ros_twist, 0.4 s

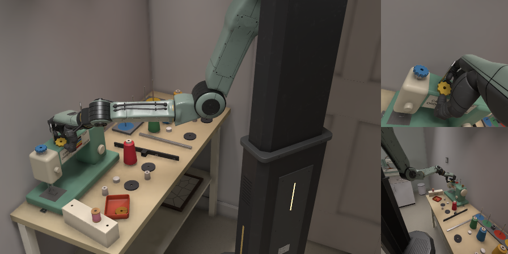R 417 544 228, 26 23 -94, 90 31 32, 28, tips 22 23 129, 22 90 131, 8 52 89, -14 48 80. Base. Camera -918 764 1102, 74 -41 -54, -48 -88 0

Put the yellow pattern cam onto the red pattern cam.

twist: {linear: {x: -0.001, y: 0.001, z: -0.015}, angular: {x: 0.00, y: 0.00, z: 0.00}}
gripper: {position: 0.029}
thumb: {thumb_x: 0.000, thumb_y: 0.000, thumb_z: 0.000}
index: {index_x: 0.000, index_y: 0.000, index_z: 0.000}
middle: {middle_x: 0.000, middle_y: 0.000, middle_z: 0.000}
ring: {ring_x: 0.000, ring_y: 0.000, ring_z: 0.000}
cmd_vel: {linear: {x: 0.000, y: 0.000}, angular: {z: 0.000}}
